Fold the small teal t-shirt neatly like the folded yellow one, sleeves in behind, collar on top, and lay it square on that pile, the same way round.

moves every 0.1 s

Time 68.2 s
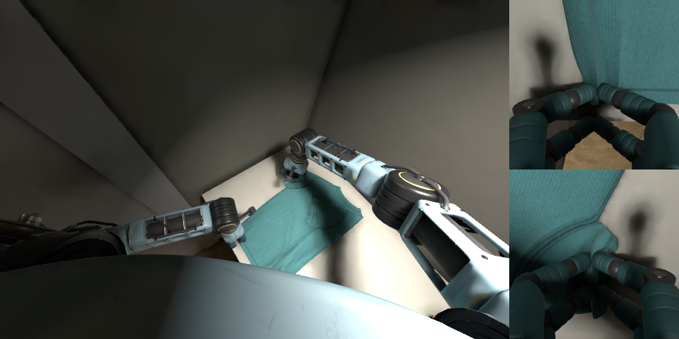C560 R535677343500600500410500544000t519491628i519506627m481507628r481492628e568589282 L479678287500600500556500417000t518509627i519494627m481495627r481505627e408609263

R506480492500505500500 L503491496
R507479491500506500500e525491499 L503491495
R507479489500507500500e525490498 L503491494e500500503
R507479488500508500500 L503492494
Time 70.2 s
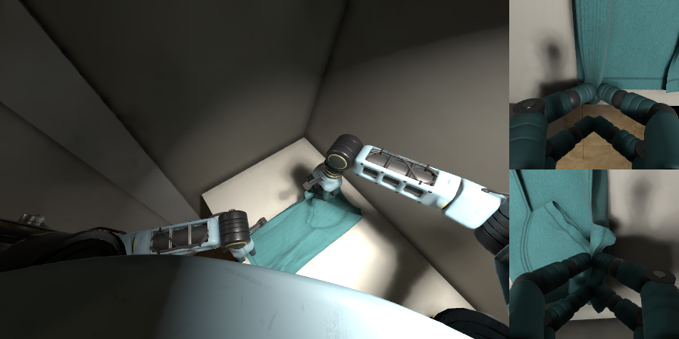C560 R552656318500600500453500588000t518491628i519506627m481507628r481492628e603581266 L487669276500600500556500417000t518509627i519494627m481495627r481505627e411612261

R512504480500513500500 L505501490
R511506481500513500500 L505502490
R511508481499513500500 L505502491
R511509482499513500500 L505503492
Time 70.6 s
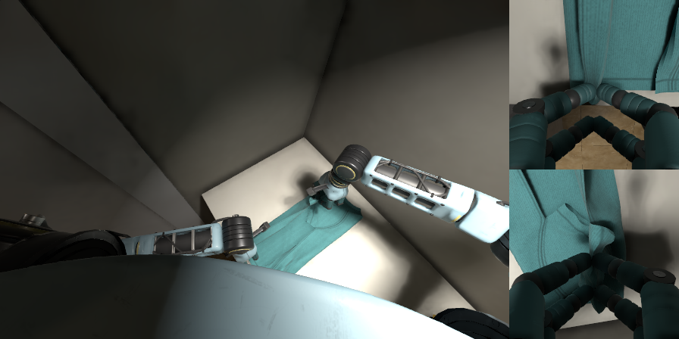C560 R556658312500600500467500594000t518491628i519506627m481507628r481492628e607581261 L489669273500600500556500417000t518509627i519494627m481495627r481505627e413613260

R511511483499512500500 L504504492
R510512483500511500500 L504505492
R510513484500510500500e507499489 L504505492
R509514485500510500500 L504505493
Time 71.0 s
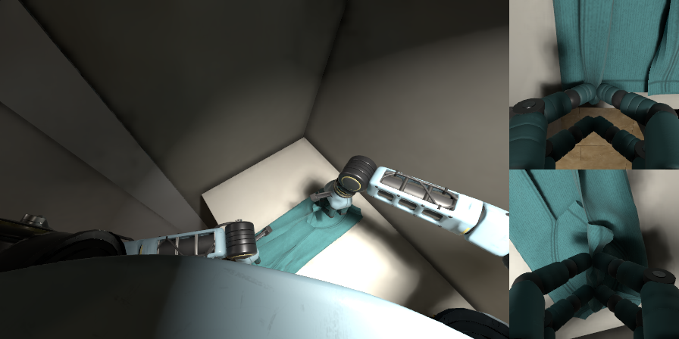C560 R559662307500600500478500597000t518491628i519506627m481507628r481492628e610582256 L490671271500600500556500417000t518509627i519494627m481495627r481505627e414614259

R508516487500510500500 L504505493
R508517487500509500500 L503506494
R507518488500508500500 L503507494
R506518489500507500500 L502507495
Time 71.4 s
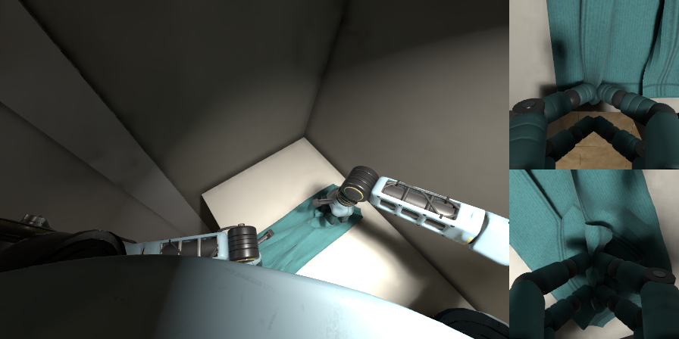C560 R562668303500600500489500599000t518491628i519506627m481507628r481492628e611582253 L491673268500600500556500417000t518509627i519494627m481495627r481505627e416615258

R505519490500506500500 L502507495
R504518492500505500500 L501507496
R503513494 L501505497
hold
